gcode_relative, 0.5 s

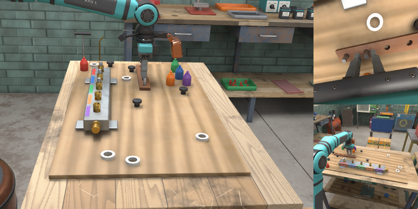R 813 81 52, 0 0 -100, -7 100 0, 26. Camera 788 -1309 525, 5 92 -40, 100 -4 5

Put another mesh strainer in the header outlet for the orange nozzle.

G91 G1 X0.3 Y0.4 Z-0.6 A0.0 B0.0 C0.0 S8.9
